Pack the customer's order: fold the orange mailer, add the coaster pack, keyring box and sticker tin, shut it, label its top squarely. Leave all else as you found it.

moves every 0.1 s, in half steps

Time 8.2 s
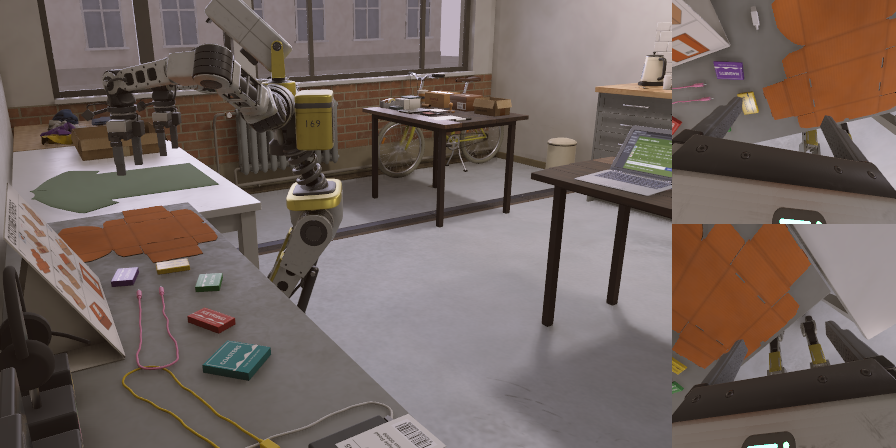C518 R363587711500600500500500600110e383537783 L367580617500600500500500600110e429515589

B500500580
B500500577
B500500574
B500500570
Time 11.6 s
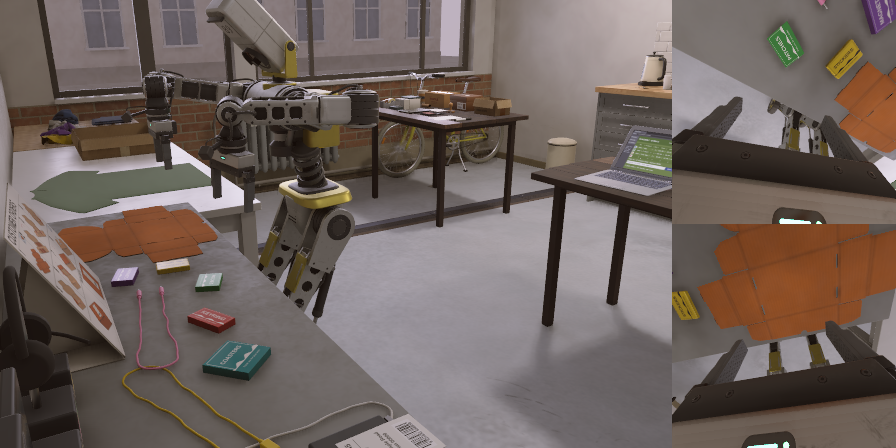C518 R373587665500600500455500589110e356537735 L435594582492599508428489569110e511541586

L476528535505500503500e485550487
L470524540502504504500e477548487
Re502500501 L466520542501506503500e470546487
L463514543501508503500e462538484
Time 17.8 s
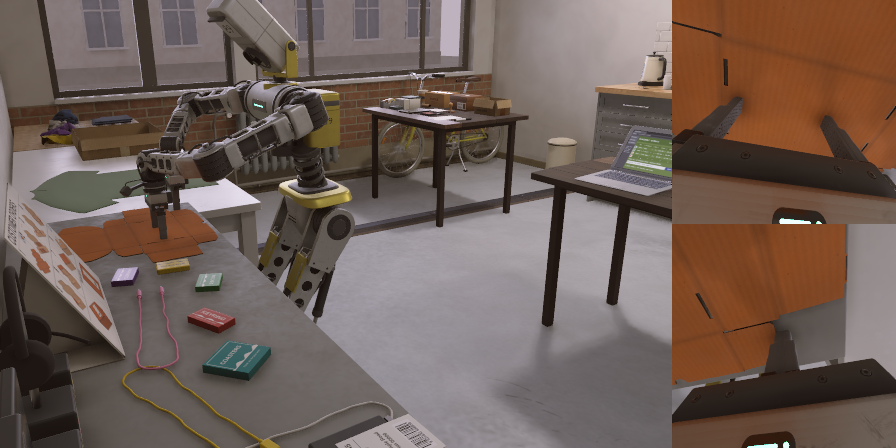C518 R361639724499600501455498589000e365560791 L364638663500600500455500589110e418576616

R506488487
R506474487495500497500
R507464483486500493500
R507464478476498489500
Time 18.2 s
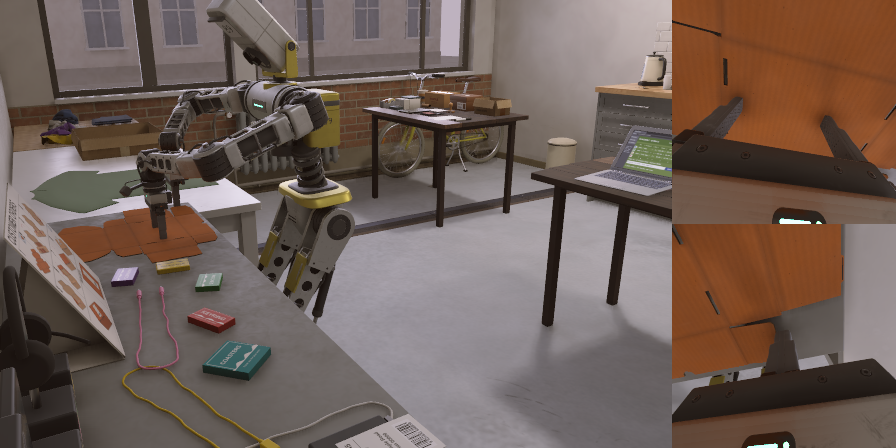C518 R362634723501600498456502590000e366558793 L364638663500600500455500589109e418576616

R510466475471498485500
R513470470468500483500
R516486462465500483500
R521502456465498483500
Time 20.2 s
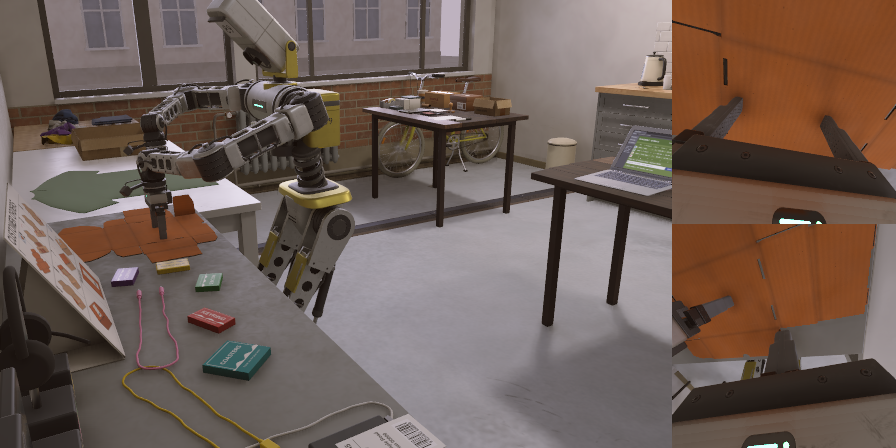C518 R353619708508598484456518588000e362553786 L364638663499600500455500589109e418576616

R395514491514500507500
R396516492514500507500
R395518491514500507500
R397524490513500509500
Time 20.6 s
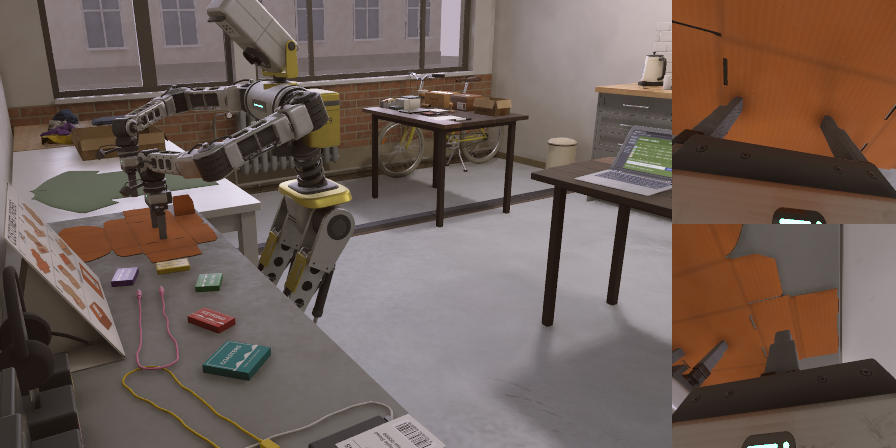C518 R331622706503600495455506589000e357553774 L364638663499600500455500589109e418576616

R415546490510500507500
R436570490507500505500
R460578492
R478570493
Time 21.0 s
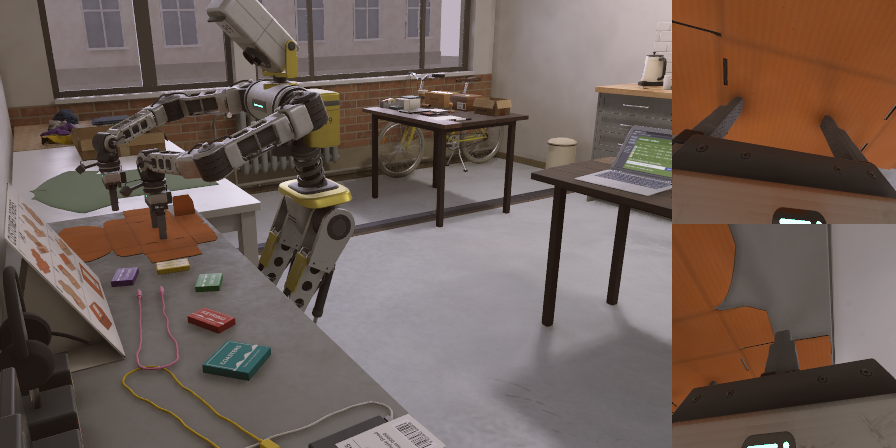C518 R317634704500600500455500589000e354559762 L364638663499600500455500589109e418576616

R491544496
R497518498
hold
hold
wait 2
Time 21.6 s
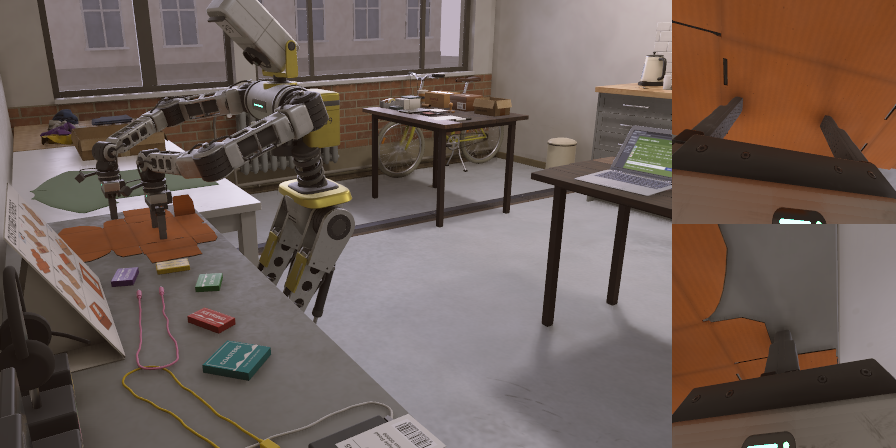C518 R316639703499600500455500589000e354562760 L364638663499600500455500589109e418576616

hold
R506502485
R512500472
R507500476
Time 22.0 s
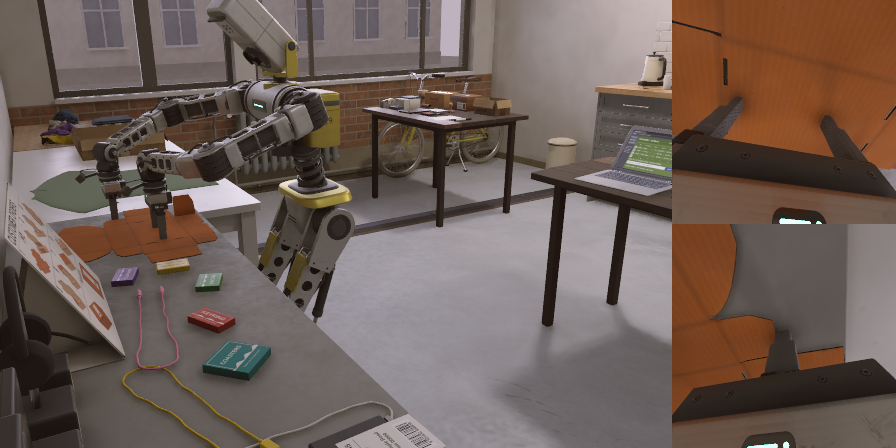C518 R317639701499600501455499589000e354562759 L364638663499600500455500589109e418576616

R503498485
R503488485
R504476483497500498500 L502526501
R506466480486500493500
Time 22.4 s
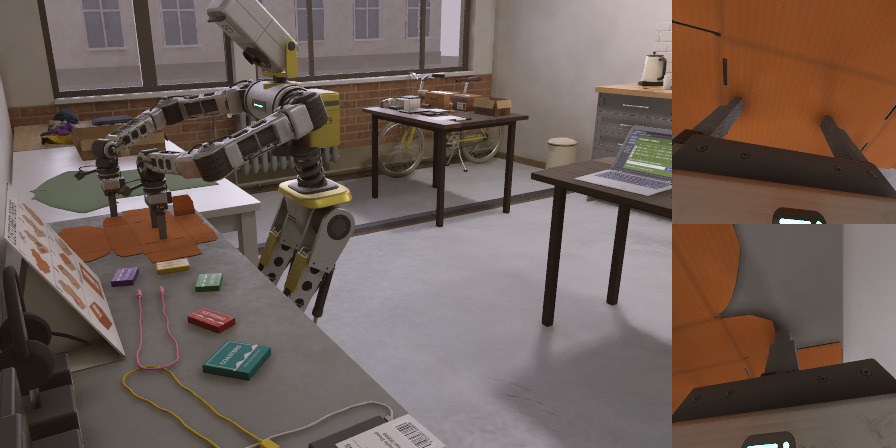C518 R317635700500600500456500590000e354560758 L363638663500600500455500589110e418576616

R509464477476498489500
R511468474471498485500
R514476469468500483500
R518492464466500482500
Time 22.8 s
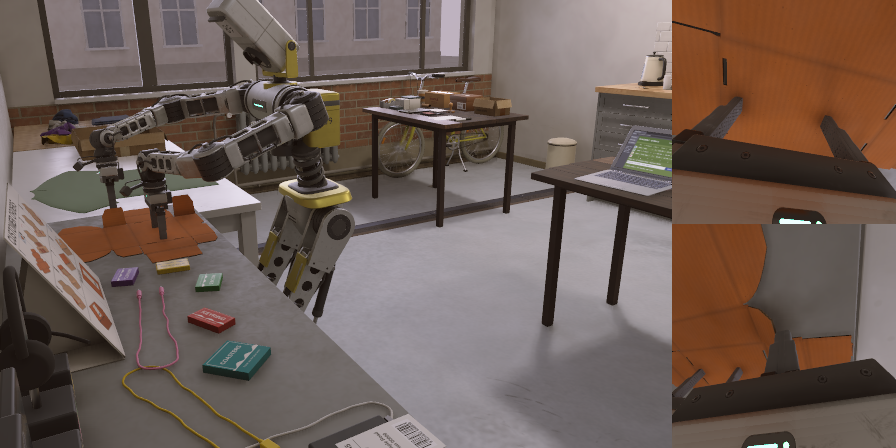C518 R319628696510597479457523587000e355560764 L363638663499600500455500589110e418576616

R519506458466498482500
R518504452473500486500
R522498447480502491500
R525504442489500495500e498502479
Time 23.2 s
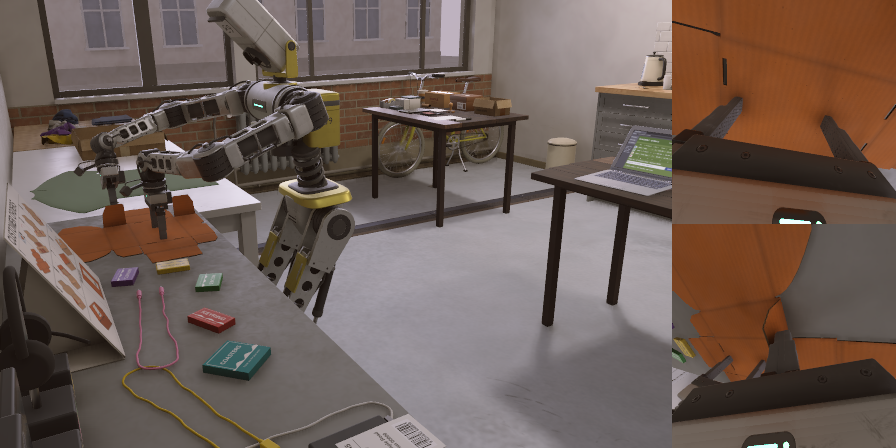C518 R324628686518591463459542581000e356564764 L363638663499600500455500589110e418576616

R526518445e495504468
R522538450
R518552459
R509538477
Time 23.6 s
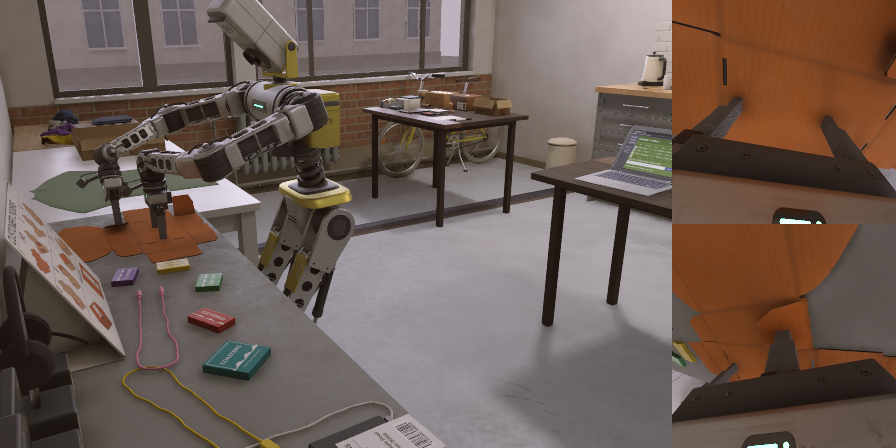C518 R329636676519591462459542581000e355567757 L363638663499600500455500589110e418576616

R501508496
R490468515506500502500
R480432532514500507500 L502520501
R474412545519500511500 L503492499
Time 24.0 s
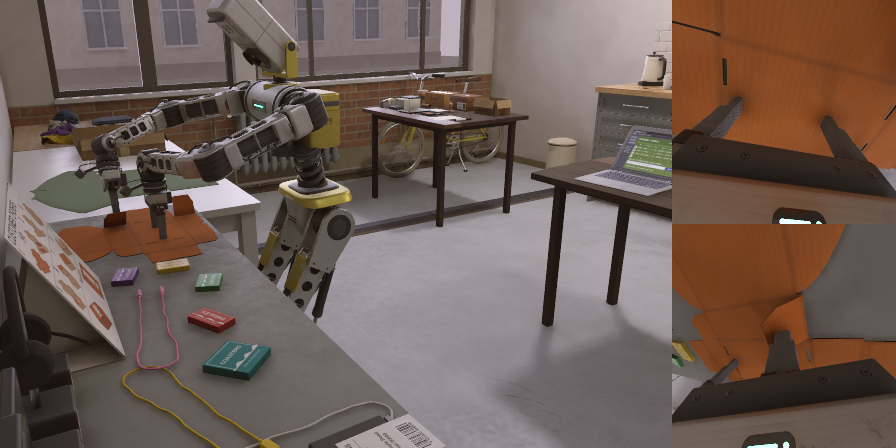C518 R327626680515594469457535583000e354563758 L364638663500600500455500589110e418576616

R473416550522502510500 L503464499
R483446535515500506500 L500460500
R497480512
hold
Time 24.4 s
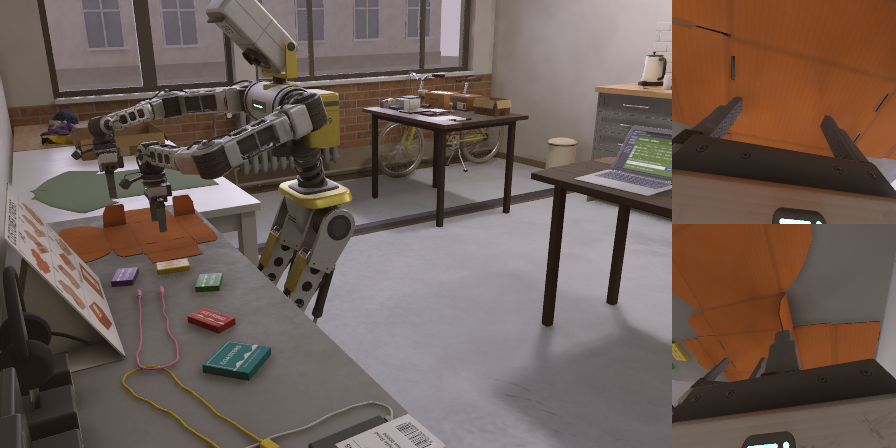C518 R324616686512597477456526586000e354555761 L364632663500600500455500589110e418574615

hold
hold
L500500500
hold
hold
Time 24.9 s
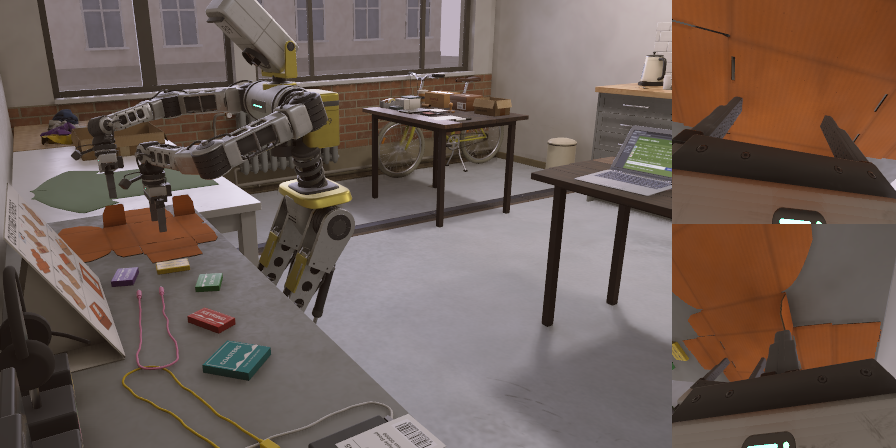C518 R324617686512597477456526586000e354555761 L364632663500600500455500589110e418574615

R533502484510500507540 L497494462500500500460
R567502466519500511540 L495490422500500500460
R581500456525500513540 L495488402502500501460
R576506463525500513540 L494488406500500500460e531484455
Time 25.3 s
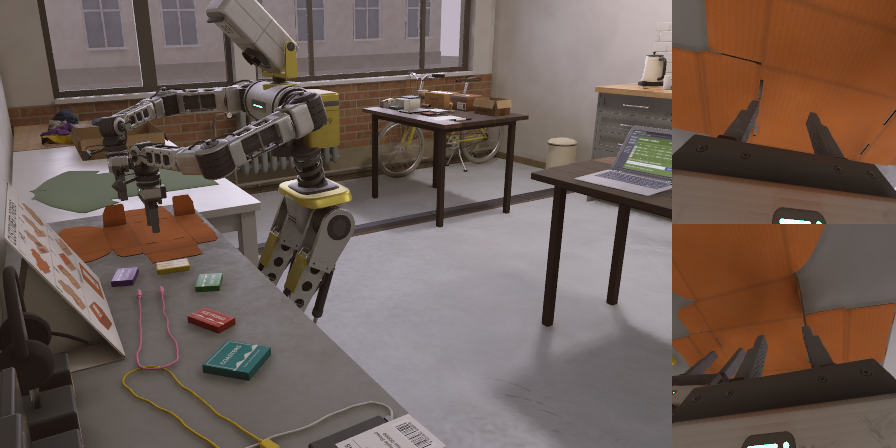C518 R335617680505599489455512589049e353553755 L363630649500600500455500589065e422572608

R564530471520500509540 L493488408500500500460e526482462
R547556477513500506512 L494488406500500500464e527482465
R526576486508500503500 L494490406
R508586496 L495494409
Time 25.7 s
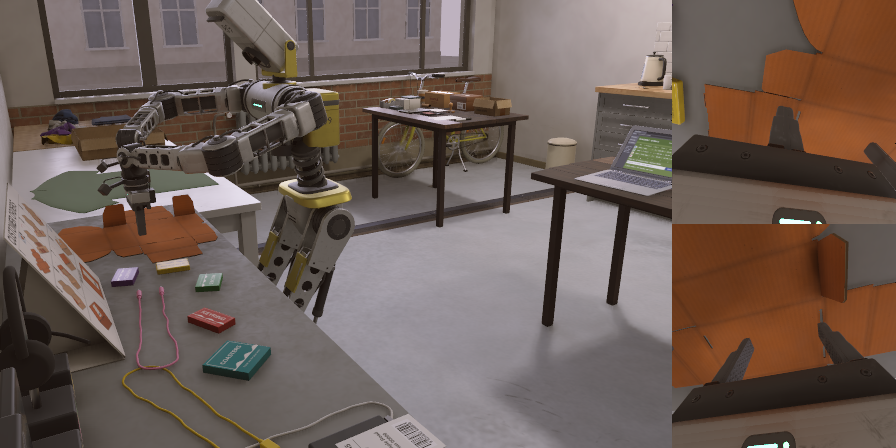C518 R346627675500600500455500589090e353555745 L362628629499600500455499589000e428568600

R499582502 L492518419
R500566500 L491542436
R500536500 L494558462
L496556485
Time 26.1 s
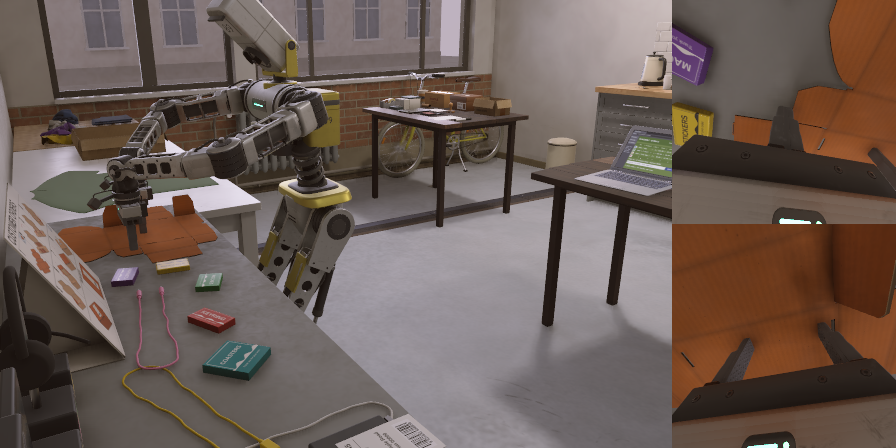C518 R346638675499600500455500589090e354561743 L361635615499600501455499589000e430571599

R502524501 L496540495
hold
hold
L498508499
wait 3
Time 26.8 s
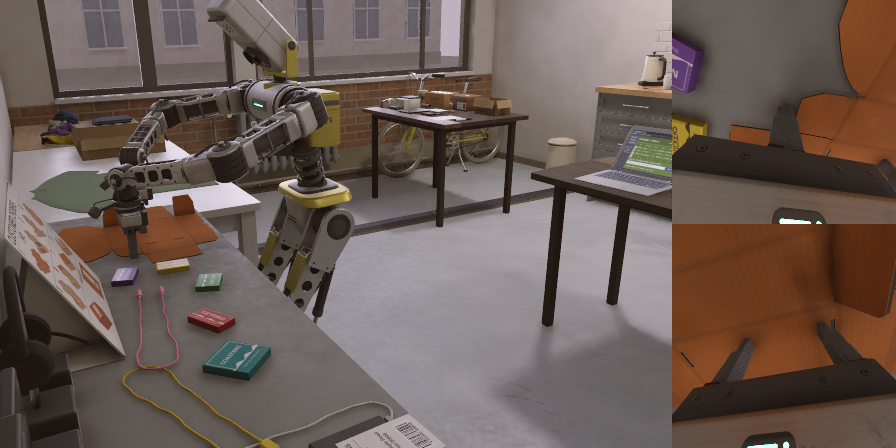C518 R346638675499600500455500589090e354561743 L360639615500600500455500589000e430572600

L491504513
L486502524
L487502523
L492500512
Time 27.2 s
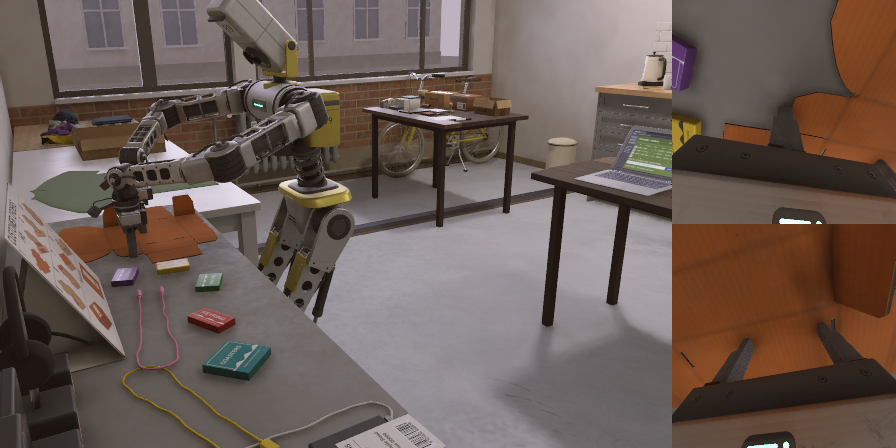C518 R346638675500600500455500589090e354561743 L359639617500600499454501589000e428573602

R500524500 L492488512
L491476513
L488466518513502506500
L487464523524502511500e516488480
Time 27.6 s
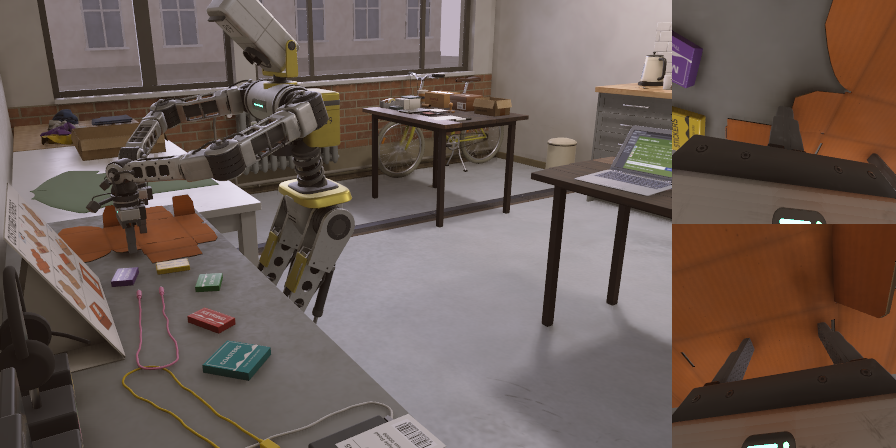C518 R346638675500600500455500589090e354561743 L359634617499600501454498589000e429571601

L485466529530500516500
L483472532533500515500
L480488540535502517500
L476502546535502517500
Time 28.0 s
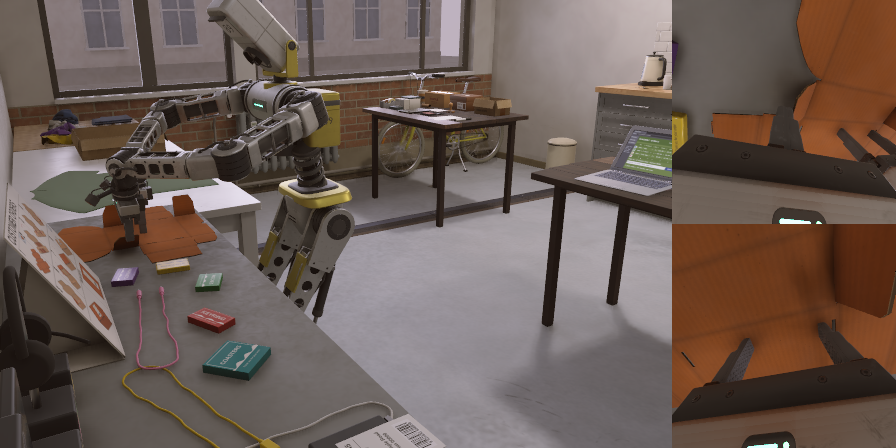C518 R346638675500600500455500589091e354561743 L356628623488596523456474586000e433572597

L476502546527500514500
L472498551520500509500
L469504556511500505500
L470516555
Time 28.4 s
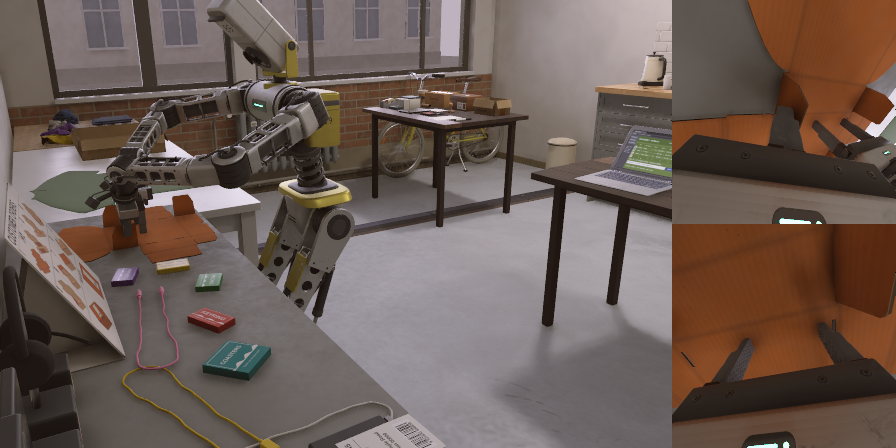C518 R346638675500600500455500589091e354561743 L351628634481591538459458581000e432576600

L473538547
L478552539
L487538523
L497508505
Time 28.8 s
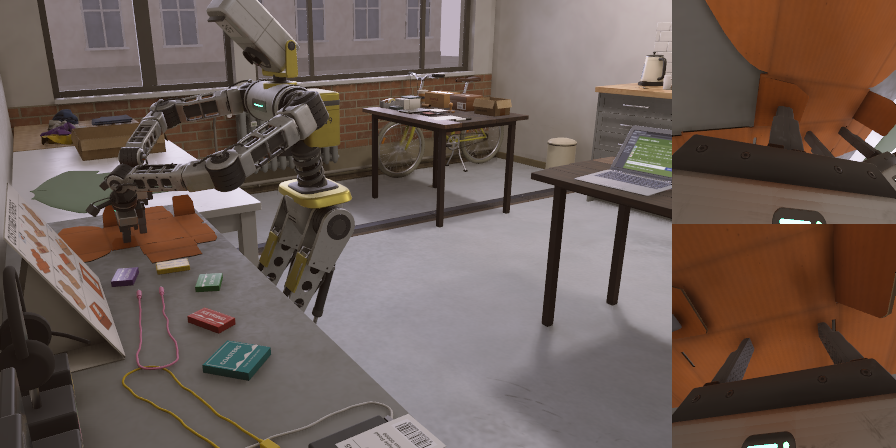C518 R346638675500600500455500589091e354561743 L347636642481591537459458581000e427579607

L504468483495500497500
L514434466486500493500e503454471
L526418455481500489500e505440465
L541426455479500488500
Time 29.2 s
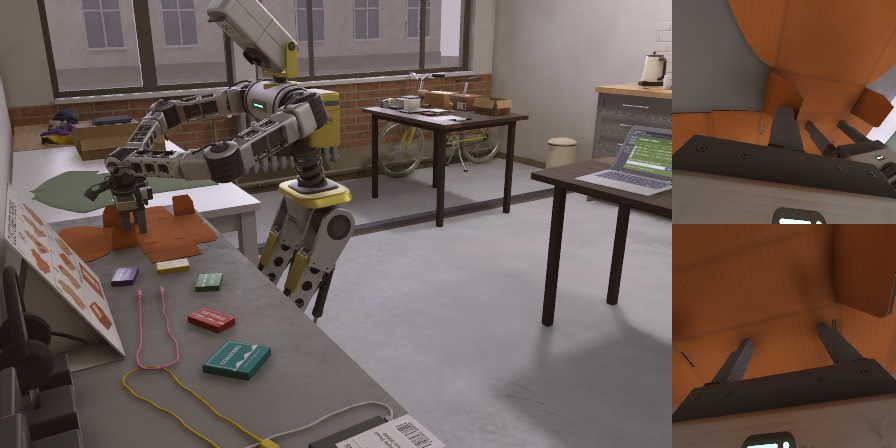C518 R346638675500600500455500589091e354561743 L350624636485594529457467584000e428571602

L565456472481500489500
L589490491482500490500
L598510502485500490500
L599516507487500491500
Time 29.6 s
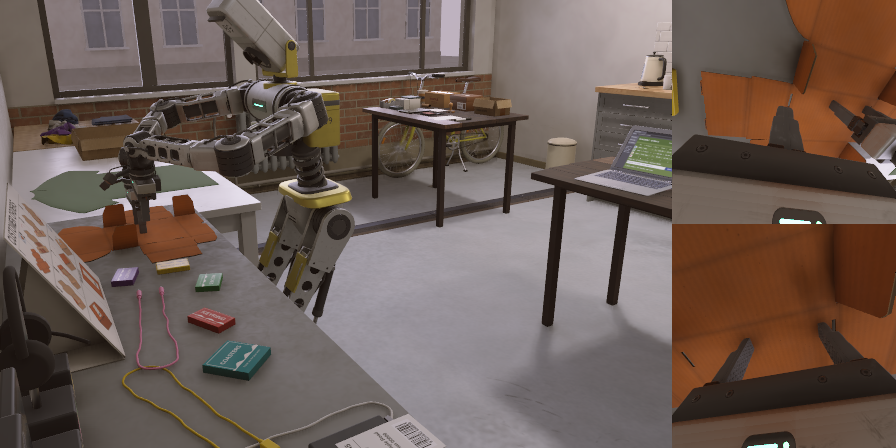C518 R346638675500600500455500589091e354561743 L368619633491598516456482588000e437568593

L601518509487500491500
L601518509487500491500e545496473
L599518507487500491500
L596522508488500492500
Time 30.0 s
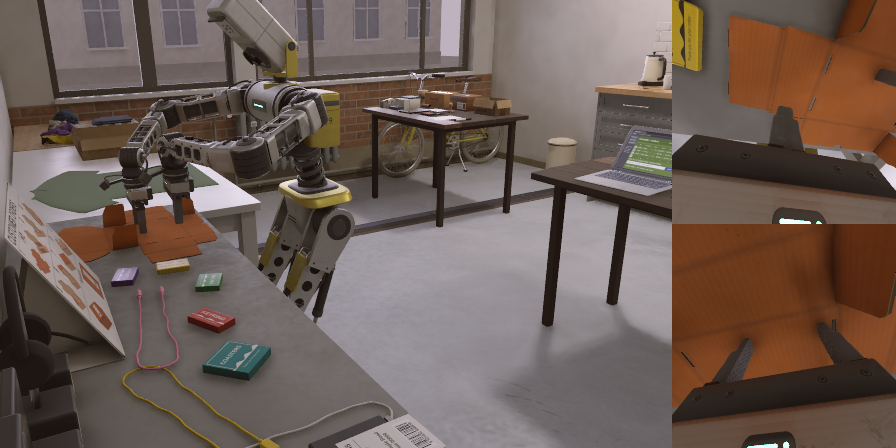C518 R346638675500600500455500589091e354561743 L390622635496600505455494589000e447568587

L581546509490500493500
L559570509493500495500
L536576508
L517568507
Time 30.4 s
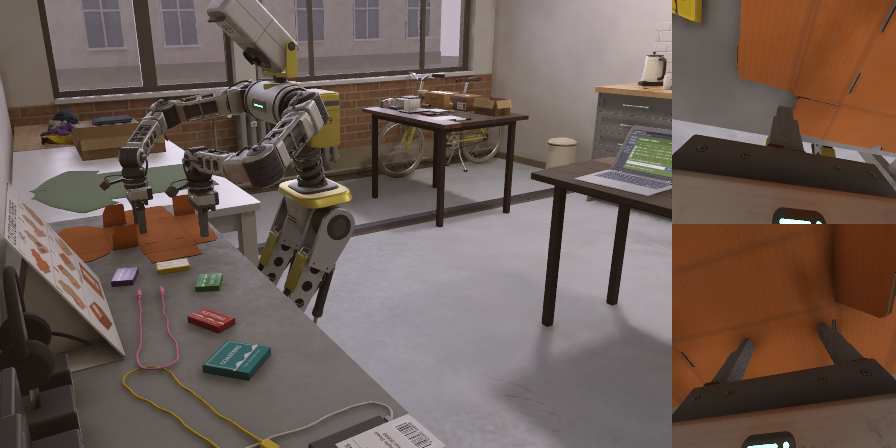C518 R346638675500600500455500589091e354561743 L404634637499600500455500589000e454573586

L505542503
hold
hold
hold
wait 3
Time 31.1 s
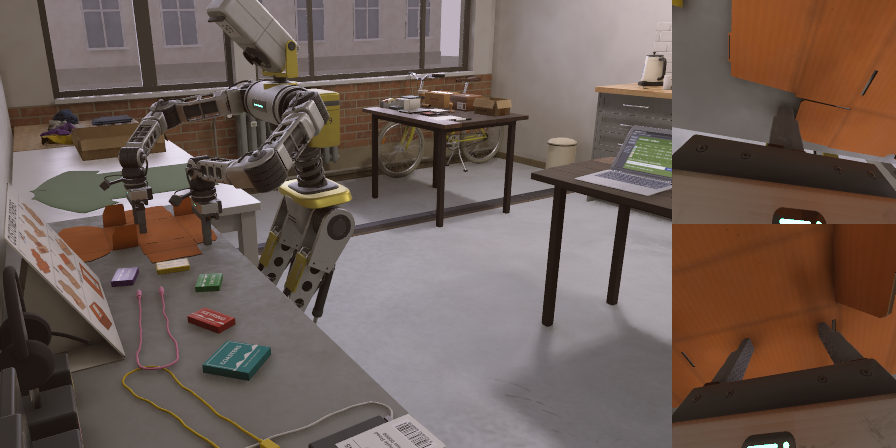C518 R346638675500600500455500589091e354561743 L405639638499600500455500589000e455575586

L492504512
L487502523
L486502520
L492500509
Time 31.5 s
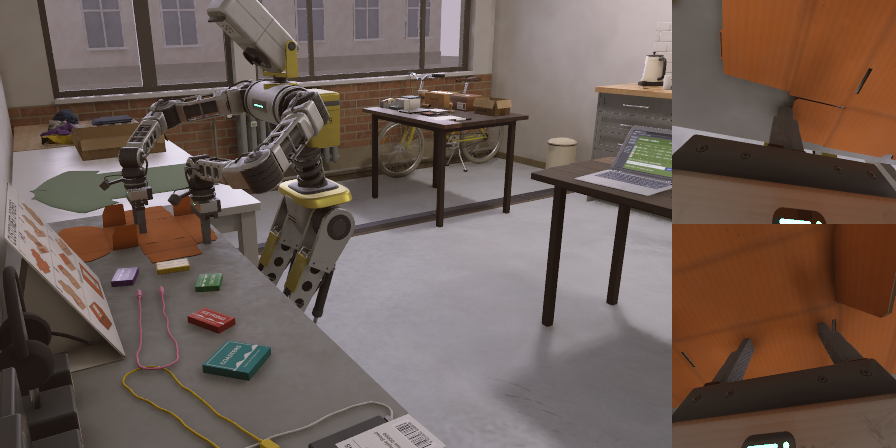C518 R346638675500600500455500589090e354561743 L404639640500600499454501589000e452576587

L492488509
R502524501 L490476510504502501500
L488466514513502506500
L486462517523500513500e526482484
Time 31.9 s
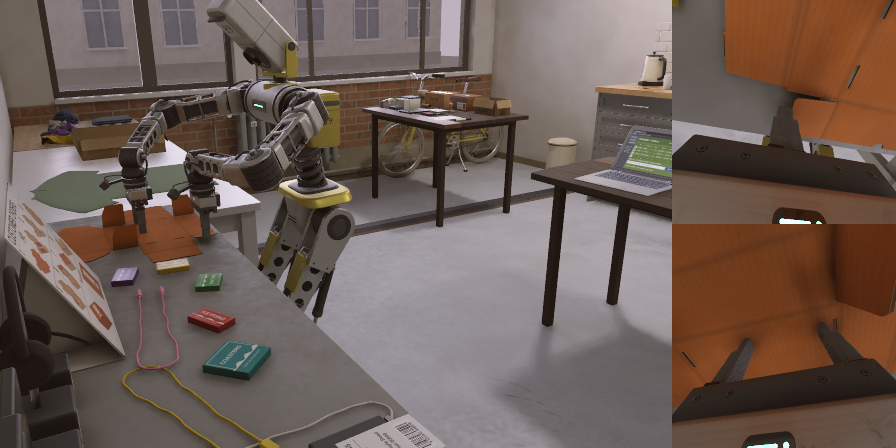C518 R346638675500600500455500589090e354561743 L403633641498600504455496589000e452575587

L484464520530500516500
L482470526532500517500
L479486534534500518500
L475500541534502518500
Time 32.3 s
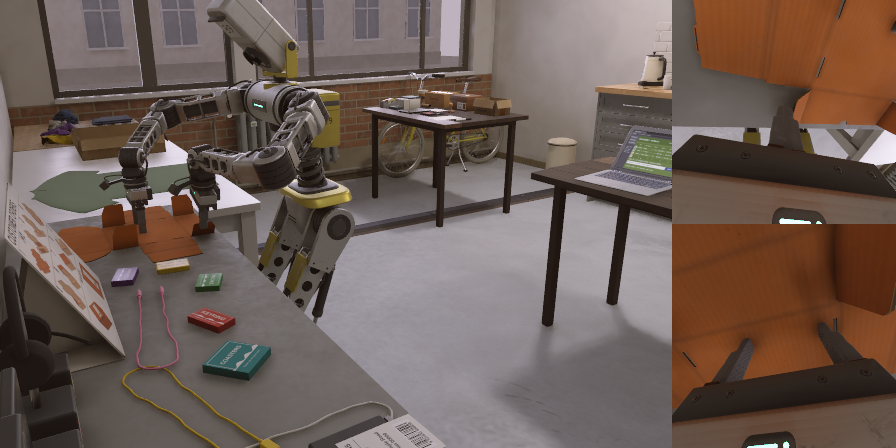C518 R346638675499600500455500589090e354561743 L400629647486595526457470585000e460573584

L472502544527500514500
L470496550520500509500
L470502555511500505500
L471516553
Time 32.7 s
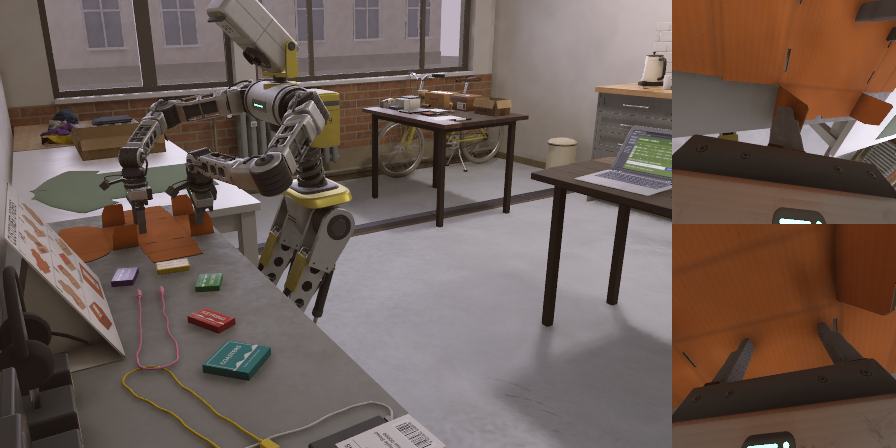C518 R346638675499600500455500589090e354561743 L394629658481591538459458581000e458577586

L473538550
L477550540
L487536523
L497508505
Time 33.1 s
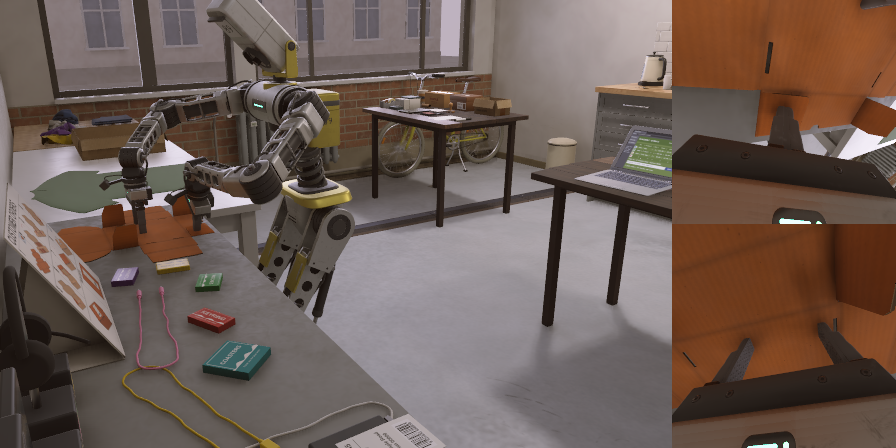C518 R346638675499600500455500589090e354561743 L391636665481591537459458581000e451583591

L506468485495500497500e495474489
L514430466486500493500e490448479
L520410453481500489500
L523414448479500488500
